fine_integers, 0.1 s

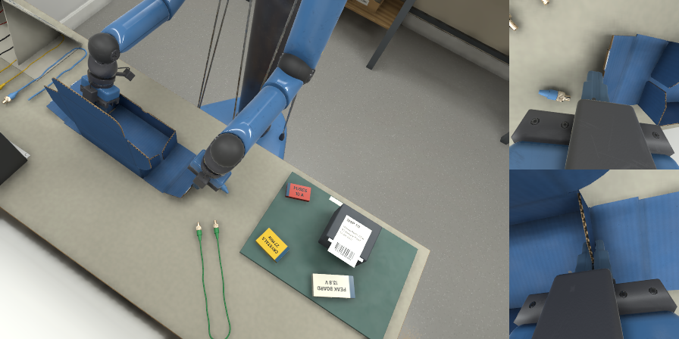R 523 -163 841, 43 4 -90, 8 -100 0, 7. L 483 201 861, 15 -25 -96, 9 -96 27, 0. Base. Camera 758 468 1754, -41 -18 -89, -62 77 13
52262,-16301,84092,-30427,-1266,-6819,665,48338,20147,86074,28664,1548,1995,0,0,0,0

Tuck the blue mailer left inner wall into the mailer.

52326,-16376,83409,-30459,-1252,-6731,436,48555,18399,89163,26788,1652,2560,4000,-4,-10,-2
